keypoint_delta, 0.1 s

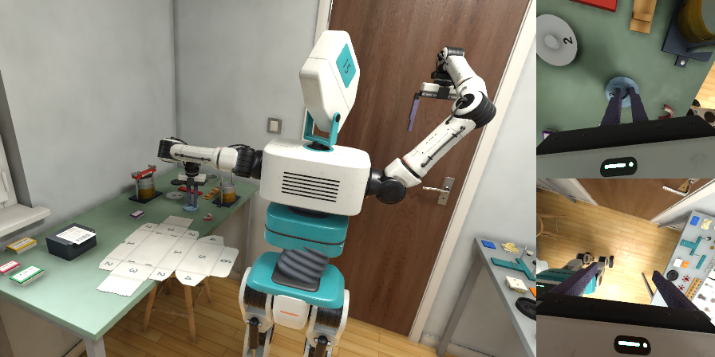R 626 208 1119, 0 100 0, 97 0 -24, 128. L -325 739 1384, 0 100 0, 100 0 0, 19. Base. Camera 1566, 3 38 93, 100 -9 0

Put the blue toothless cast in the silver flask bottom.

R500500500 L503474503495500499504500501
